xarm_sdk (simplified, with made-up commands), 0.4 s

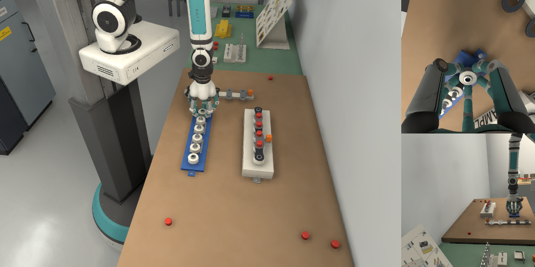R 328 119 887, 0 0 -100, 99 11 0, 38, tips 0 -27 146, 25 -8 146, 17 21 147, -16 22 146, -25 -9 147. Base. Camera 805 -648 1620, -39 61 -69, 85 53 0
arm.set_servo_cartesian([328.2, 119.4, 886.9, -180.0, -0.1, 96.2])
arm.set_gripper_position(204)
arm.move_thumb(0.0, -27.2, 146.3)
arm.move_index(25.2, -8.4, 146.4)
arm.move_middle(16.6, 21.2, 146.5)
arm.move_ring(-15.5, 21.7, 146.1)
arm.move_little(-25.5, -9.2, 146.7)
base.move(0.0, 0.0, 0.0)

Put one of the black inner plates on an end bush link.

arm.set_servo_cartesian([327.9, 119.9, 900.2, -180.0, -0.1, 96.2])
arm.set_gripper_position(221)
arm.move_thumb(0.0, -28.9, 146.5)
arm.move_index(27.3, -8.9, 146.5)
arm.move_middle(17.0, 22.9, 146.7)
arm.move_ring(-16.5, 23.2, 146.3)
arm.move_little(-27.3, -8.8, 146.7)
